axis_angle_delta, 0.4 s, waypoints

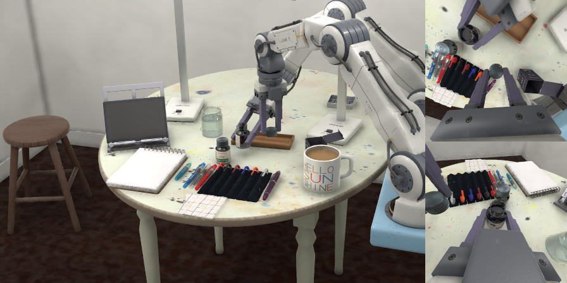R 790 -173 52, 31 76 -57, 93 -37 1, 41. L 695 -145 107, 0 0 -100, -78 -62 0, 32. Camera 239 1453 873, 33 -84 -43, -94 -34 -5

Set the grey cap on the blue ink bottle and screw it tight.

right position: -4.3 0.3 -2.4; rotation: -0.16 0.16 0.97 2.1; gripper: 3.1
left position: 4.6 -2.6 0.4; rotation: -0.02 -0.03 1.00 1.1; gripper: 0.0
